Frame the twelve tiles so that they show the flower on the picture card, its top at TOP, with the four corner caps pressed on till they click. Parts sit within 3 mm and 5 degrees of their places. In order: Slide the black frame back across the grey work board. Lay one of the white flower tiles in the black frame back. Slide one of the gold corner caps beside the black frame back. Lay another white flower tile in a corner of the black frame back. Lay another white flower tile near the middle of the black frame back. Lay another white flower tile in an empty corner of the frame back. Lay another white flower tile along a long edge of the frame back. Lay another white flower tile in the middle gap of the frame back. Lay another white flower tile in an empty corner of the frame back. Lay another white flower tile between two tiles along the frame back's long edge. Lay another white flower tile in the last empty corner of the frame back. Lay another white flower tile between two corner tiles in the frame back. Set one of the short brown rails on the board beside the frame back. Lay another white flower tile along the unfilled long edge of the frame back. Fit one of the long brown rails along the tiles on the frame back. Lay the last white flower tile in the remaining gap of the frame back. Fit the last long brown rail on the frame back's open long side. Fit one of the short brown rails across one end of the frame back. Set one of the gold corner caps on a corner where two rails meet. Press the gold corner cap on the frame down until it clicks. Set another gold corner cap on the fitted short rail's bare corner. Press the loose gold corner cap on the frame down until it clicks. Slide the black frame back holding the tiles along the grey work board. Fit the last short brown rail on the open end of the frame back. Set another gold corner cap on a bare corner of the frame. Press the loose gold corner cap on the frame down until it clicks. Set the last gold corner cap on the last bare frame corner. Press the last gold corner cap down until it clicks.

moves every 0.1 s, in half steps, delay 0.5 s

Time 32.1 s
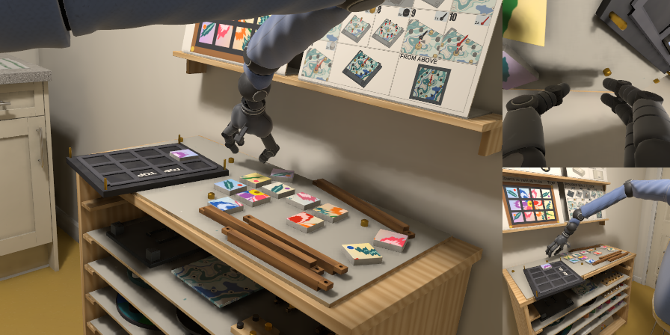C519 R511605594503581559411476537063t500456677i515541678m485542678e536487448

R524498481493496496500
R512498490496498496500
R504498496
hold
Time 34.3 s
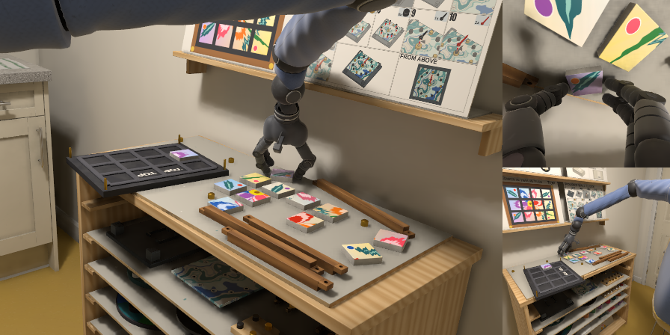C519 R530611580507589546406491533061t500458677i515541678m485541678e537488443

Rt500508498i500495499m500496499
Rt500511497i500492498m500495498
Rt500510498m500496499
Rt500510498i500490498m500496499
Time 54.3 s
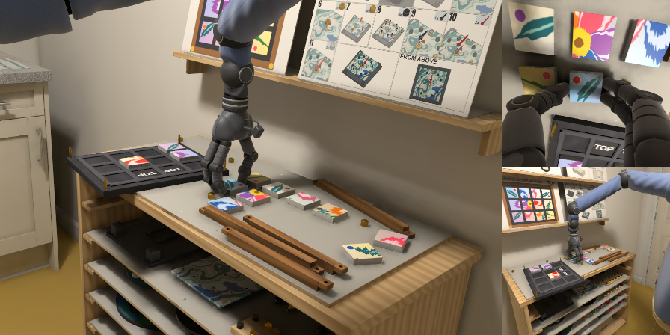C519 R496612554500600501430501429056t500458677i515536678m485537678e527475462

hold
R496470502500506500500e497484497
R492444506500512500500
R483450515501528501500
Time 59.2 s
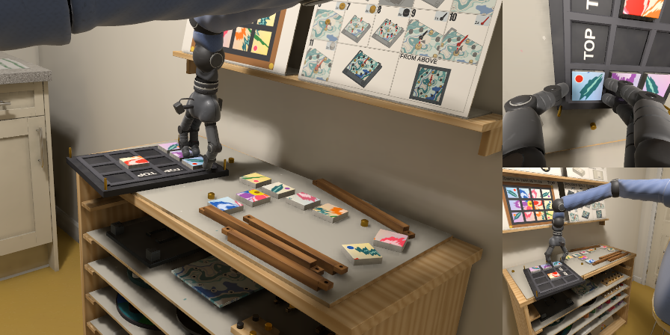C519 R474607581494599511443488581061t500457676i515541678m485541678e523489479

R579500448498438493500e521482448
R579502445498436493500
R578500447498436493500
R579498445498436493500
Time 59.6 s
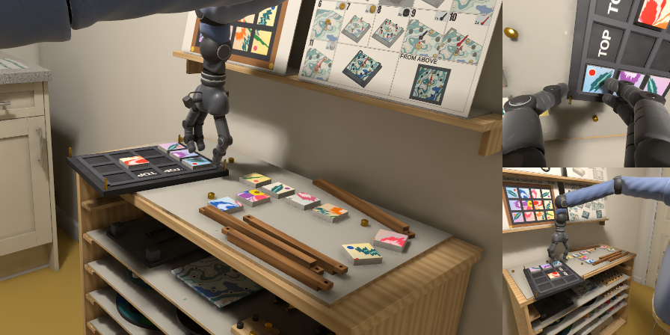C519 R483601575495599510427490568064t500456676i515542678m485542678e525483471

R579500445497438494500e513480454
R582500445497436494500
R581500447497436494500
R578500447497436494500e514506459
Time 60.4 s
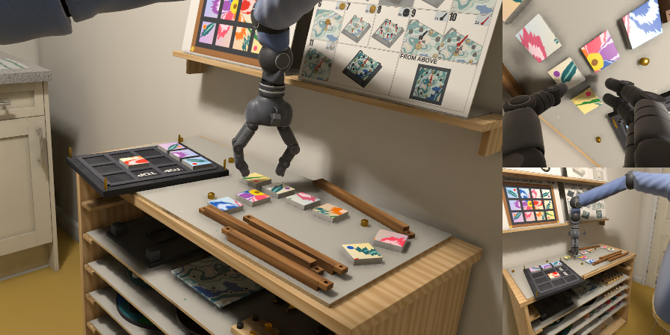C519 R519602551497600503403498477064t500456676i515542678m485542678e533475448

R522504482497478497500
R510502493499490499500
R503498497
R499496499501500499500
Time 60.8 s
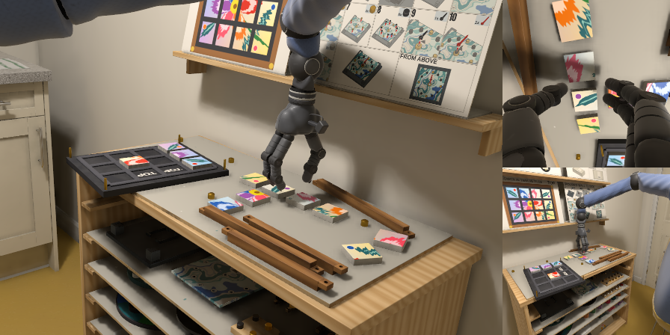C519 R535603541499600501420500440064t500456676i515542678m485542678e536476439

hold
hold
hold
hold
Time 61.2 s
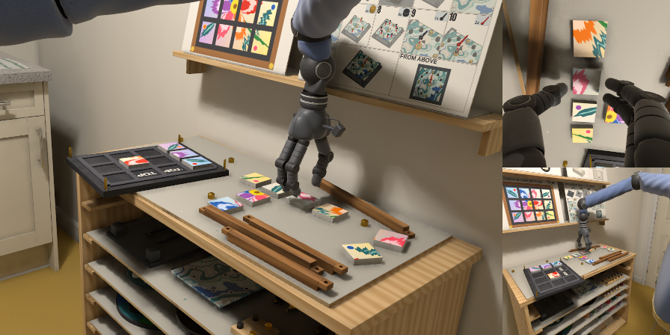C519 R539604538500600500427499432064t500456676i515542678m485542678e536476438

R499512499e506524500
R498526496e511544494
R498528496e508540500
R499522499t500501500i500499500m500499500
R497514500t500504500i500497500m500497500
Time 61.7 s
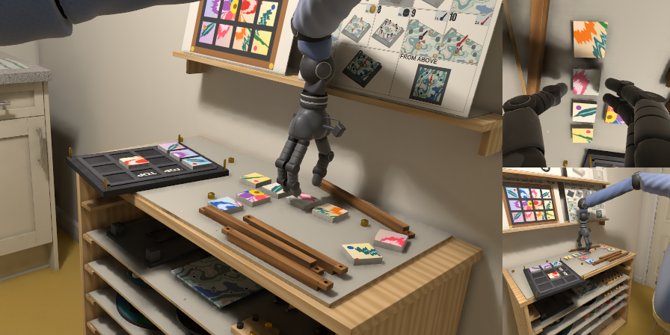C519 R539604538500600500427500432064t500456676i515542678m485542678e536476437

R496508499t500501500i500499500m500499500
R496502499t500501500
hold
Rt500504500i500495500m500496500
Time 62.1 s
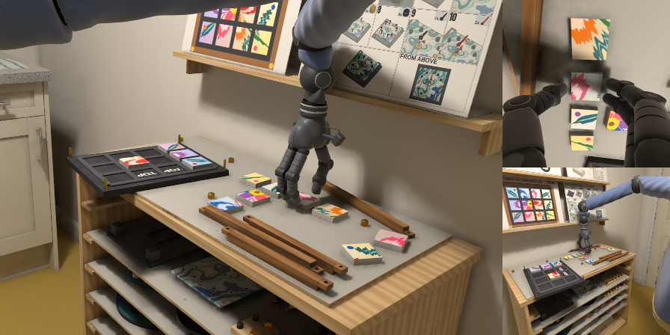C519 R539610538500600500427500432064t500456676i515542678m485542678e538483437

Rt500505500m500495500
Rt500505500i500495500m500495500
Rt500499500i500499500m500495500
Rt500504499i500496499m500497499
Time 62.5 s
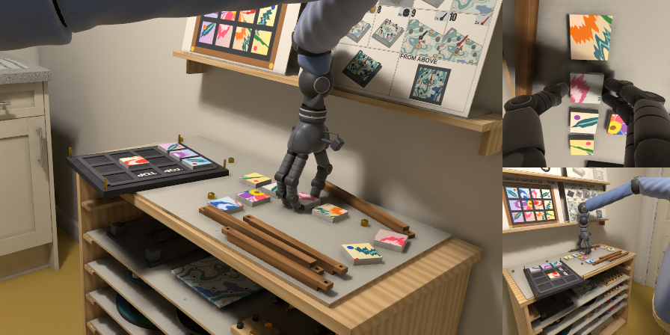C519 R539612538500600500427500432061t500457676i515541678m485541678e538484437

Rt500509498i500493498m500494498
Rt500514497i500491498m500492498
hold
Ri500491499m500492499
Ri500491498
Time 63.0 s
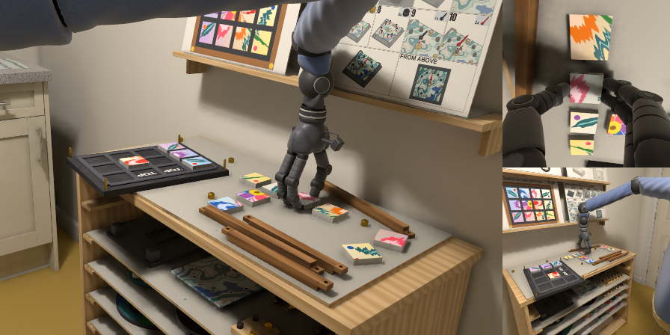C519 R539612538500600500427500432056t500459677i515538679m485537678e538484437

hold
Rm500491498
hold
R497492500
R487472502
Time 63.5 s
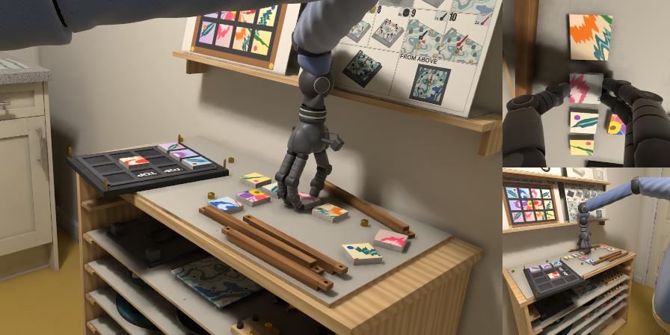C519 R539612538500600500427500432053t500461676i515537678m485537678e538484437

R473452505
R441456513500502500500
R410472522499504501500e491488530
R392486527499504501500e487492546
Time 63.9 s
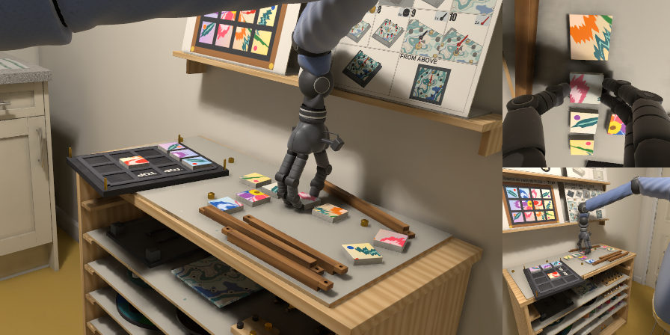C519 R539612538500600500427500432053t500461676i515537678m485537678e538483437

R386492527497504503500e486500553
R383496527497504503500e486504553
R383494527499506501500e483502556
R382496526497506503500e481504561
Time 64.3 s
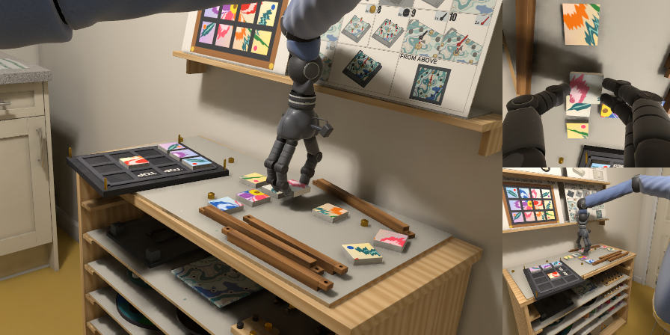C519 R527604541500600500426500433053t500461676i515537678m485537678e536480440

R382494529497504503500e478504564
R385496529500504503500e474506566
R382496529500504503500e471508569
R383494527497504503500e467508573
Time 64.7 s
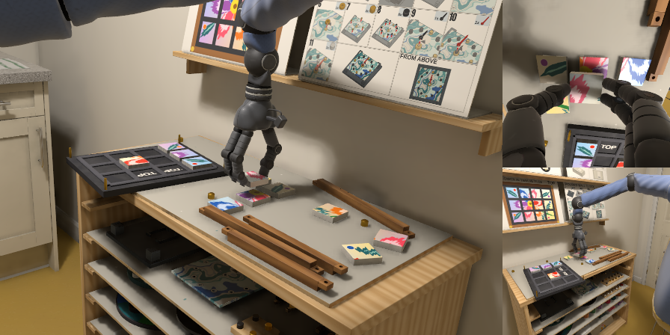C519 R502603547499600499424499436053t500461676i515537678m485537678e533478451

R383494527497504503500e464508573
R386496527499506504500e462508569
R395496524
R420496518499502501500
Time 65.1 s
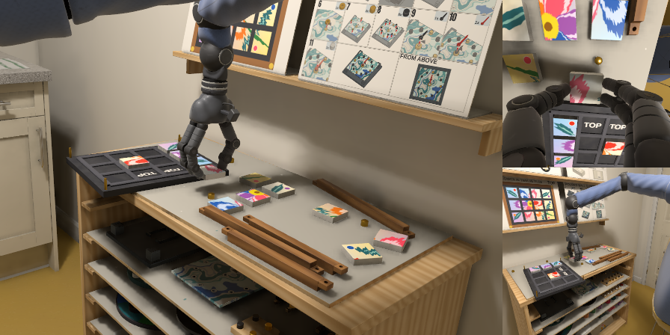C519 R476603553498600498421497438053t500461676i515537678m485537678e526478467

R447496513499502501500
R470496505
R489498500
hold
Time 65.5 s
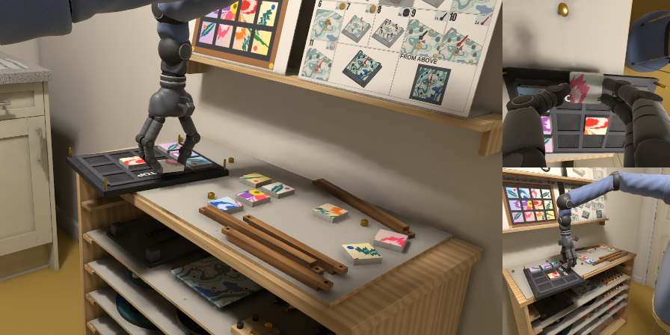C519 R451602560496600497419495441053t500461676i515537678m485537678e518479483

R497496500
hold
hold
hold
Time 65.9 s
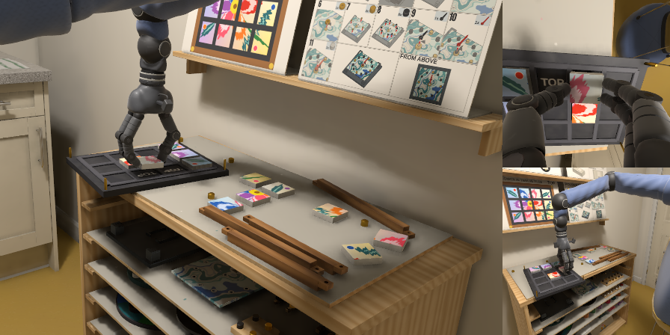C519 R444602561496600496419494442053t500461676i515537678m485537678e514480488

R494506500504502496500
R492514500507504493500
R493516502
R496516502503500497500
R499512499501500499500
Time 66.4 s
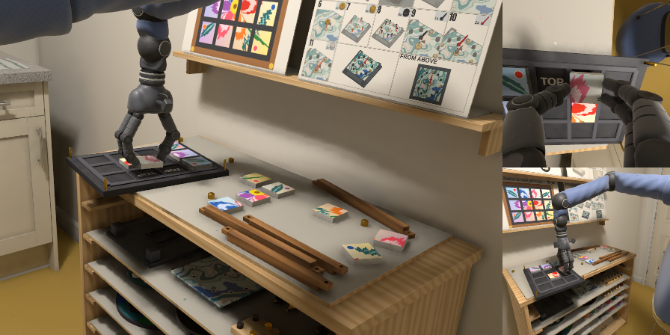C519 R444602561495600496419494442053t500461676i515537678m485537678e514480488

R499508499t500509498i500493499m500494499
Rt500503500i500498500m500498500
Rt500499500i500501500m500501500
Rt500498500i500502500m500502500
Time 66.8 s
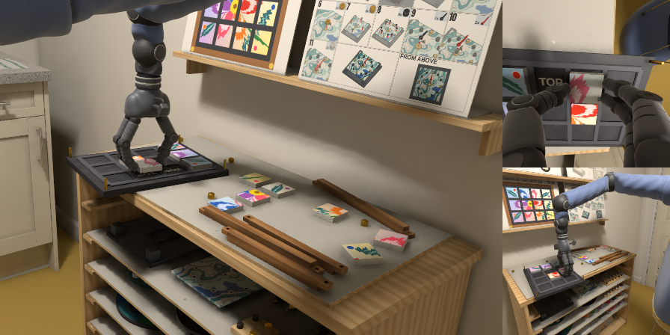C519 R443605562499600499418499443053t500461676i515537678m485537678e514482489

Rt500497500i500503500m500503500
hold
Rt500499500
hold
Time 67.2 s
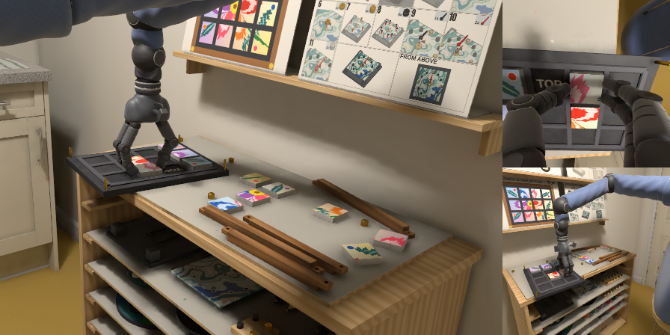C519 R443607562499600500418499443054t500461677i515537678m485537678e514483490

Ri500501500m500501500
hold
hold
R507478496500506500500e507488487
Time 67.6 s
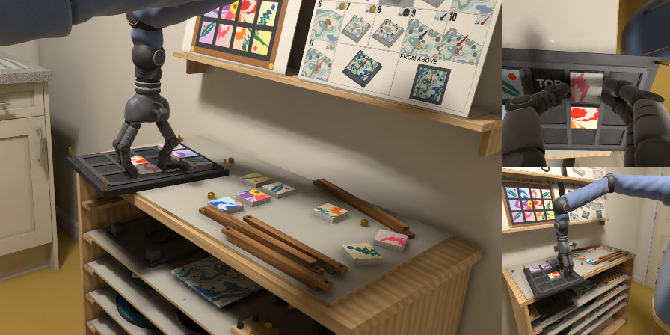C519 R443607562499600500418499443060t500458677i515540678m485540678e514483490

R520460491500514500500t500498500i500502500m500502500e515478473
R543466483500528500500e526490458
R566488474499542499500i500502500m500502500e538508445
R585500468499552499500e545514432
R597504465499560499500e542496427
R599504465499564499500e536478424
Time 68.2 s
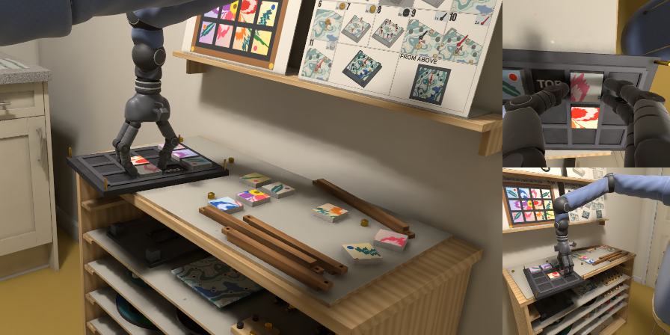C519 R445604561499600500416499446060t500458677i515541678m485541678e515480487

R599500465499564499500e535492425
R598500463499562499500e537514423
R601502463500564497500e535520425
R598504466500562497500e531520430
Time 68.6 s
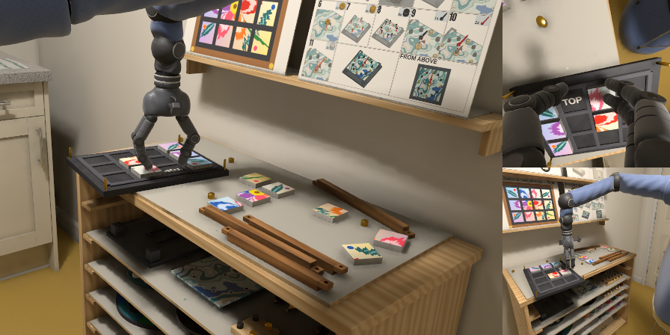C519 R461602555499600500403499477064t500456677i515542678m485542678e524480472

R592502466500558500500e528520430
R578502470499550499500e521518443
R564500476500542497500e513514460
R543500483500530497500
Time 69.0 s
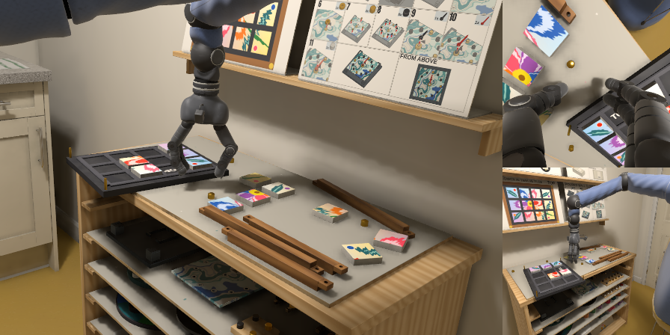C519 R484603547499600500404499526064t500456677i515542678m485542678e532480455

R527498489499518499500
R513498495499510499500
R504498498
hold
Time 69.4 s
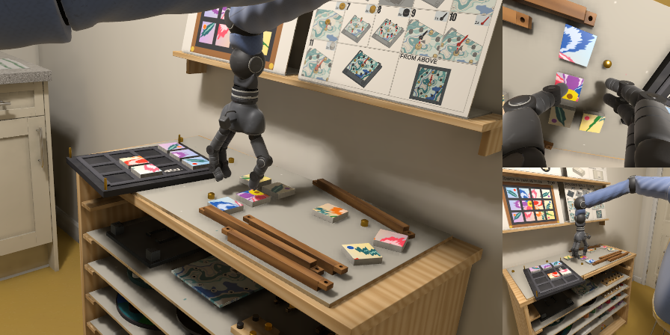C519 R504604540499600500423499564064t500456677i515542678m485542678e537483442

hold
hold
hold
hold
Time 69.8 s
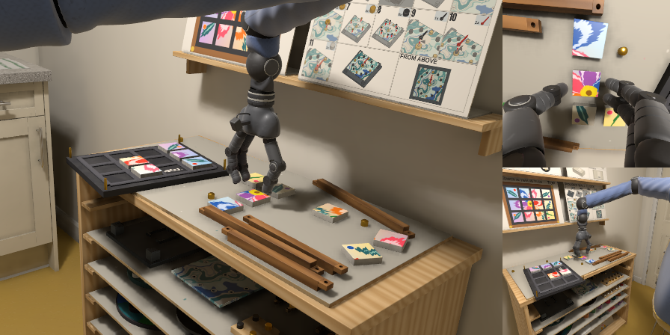C519 R510605538500600500432500574064t500456677i515542678m485542678e537484440

R494510500501500499500
R496522502
R496524502
R497520500t500501500i500499500
R499514499t500504500i500497500m500497500
R499510499t500501500i500499500m500500501
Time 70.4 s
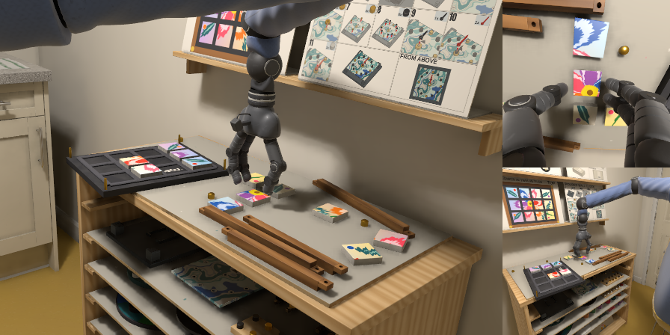C519 R510605538500600500432500573064t500456677i515542678m485542678e537484440

Rm500499500
hold
R497496500t500504500i500496500m500495500
Rt500505500i500495500m500495500
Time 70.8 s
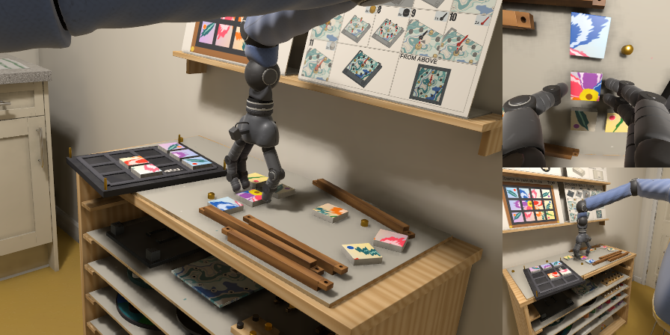C519 R510611539500600500432500573064t500456677i515542678m485542678e538487441

Rt500505500i500495500m500495500
Rt500500499i500499500m500499500
Rt500504499i500497499m500497499
Rt500509498i500494499m500493499
